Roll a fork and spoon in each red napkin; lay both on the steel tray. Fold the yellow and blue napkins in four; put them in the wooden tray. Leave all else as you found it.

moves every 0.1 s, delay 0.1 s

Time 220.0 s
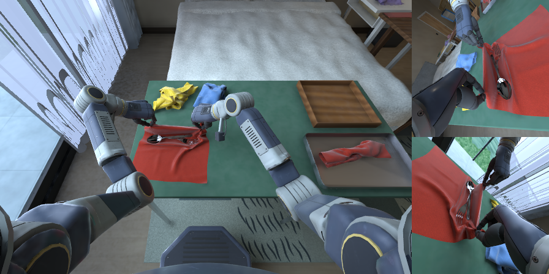C555 R497649361499597525404492527000t515542622i516555624m506545563r490543556l478542551e563626287 L444648363500597525405508469000t515459623i516445624m506455563r490457556l478458551e453625288 E500557

R500502489508500499500 L499502490508500500500
R500504489508500499500 L499504490508500500500
R501505489508500500500i503482492 L499505490508500500500
R501506489508500500500 L498506490508500500500
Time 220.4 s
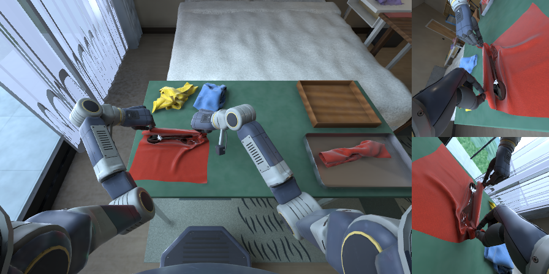C555 R497650356499593537404489526000t515542622i516555624m506545563r490543556l478542551e563630277 L444648358500593537405511471000t515459623i516445624m506455563r490457556l478458551e454629279 E500557

R500506489508500500500t503517493 L498506490509500500500
R500506490508499500500 L499507490508499500500
R500507490507499500500 L499508491507499500500
R500509491506500500500i503481492 L499510492507500500500
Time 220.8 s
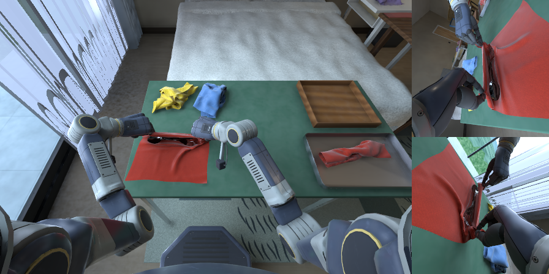C555 R497651351499588548404485524000t515542622i516556624m506545563r490543556l478542551e561633265 L444650353499588548405514472000t515459623i516445624m506455563r490457556l478458551e454633268 E500557

R500509492506500500500 L499511493506500499500
R500509492506500499500 L498510494505500499500
R500508493505500499500t502514494 L498509494505499500500
R499507495503500500500 L499507496504499500500
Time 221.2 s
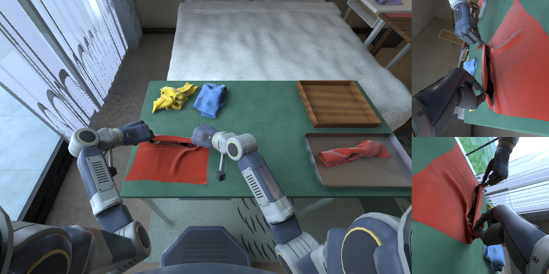C555 R497653347499583555404484523000t513552618i524548623m506545563r490543556l478542551e558634255 L444653349499583555405517473000t515459623i516445624m506455563r490457556l478458551e453634259 E500557

R500505498502500500500i496489494 L499505498503500500500
R499504500i498496498
R499503501501499500500t504503499i498496498 L500504501
Rt502486507i495512505m500499511r500497510l501497508
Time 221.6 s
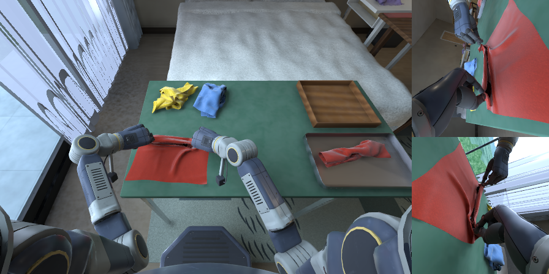C555 R497654346499582557404483522000t512555617i520543620m506545563r490543556l478542551e558635252 L443654348499582558405518474000t515459623i516445624m506455563r490457556l478458551e453634256 E500557

Rt503488507i496509505
Rt505490506r500499508 L499502502
Rt506494505i498505503
R501501503t507495504i499503502 L500501502
